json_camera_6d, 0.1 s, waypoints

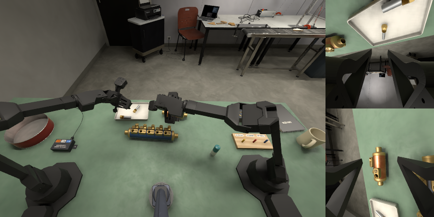R 87 16 685, 47 22 86, -13 98 -18, 66. L -198 -29 735, 30 11 95, -88 -36 32, 30. Camera 666, 0 -66 -75
{"right": {"position": [0.087, 0.016, 0.685], "rotation": [0.875, 0.032, -0.483, -0.133, 0.975, -0.175], "gripper": 0.066}, "left": {"position": [-0.198, -0.029, 0.735], "rotation": [-0.375, 0.927, 0.010, -0.877, -0.358, 0.320], "gripper": 0.030}}

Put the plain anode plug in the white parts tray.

{"done": true}
